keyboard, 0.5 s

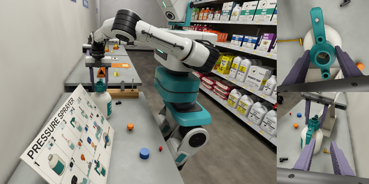R -289 261 1021, 20 42 -89, -97 -7 -25, 38. L -195 347 818, 1 100 1, 99 -1 16, 61. Base. Camera 536, 3 41 91, 100 -6 0

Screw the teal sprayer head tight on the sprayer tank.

R> d1 f4 s2 L> r5 z12
